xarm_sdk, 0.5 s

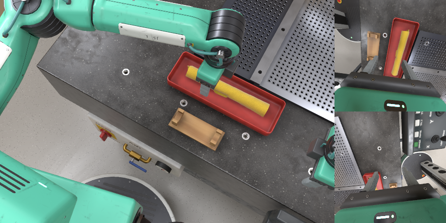R 331 -489 1052, 0 0 -100, -98 18 0, 70. L 487 -229 1010, 1 0 -100, 97 -23 0, 69. Camera 118 -231 1788, 31 10 -94, 28 -96 -1
right.set_servo_cartesian([330.8, -489.5, 1052.3, 179.9, -0.2, -100.4])
right.set_gripper_position(539)
left.set_servo_cartesian([487.4, -229.4, 1009.9, 179.8, -0.3, 76.5])
left.set_gripper_position(537)

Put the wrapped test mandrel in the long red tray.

finish()
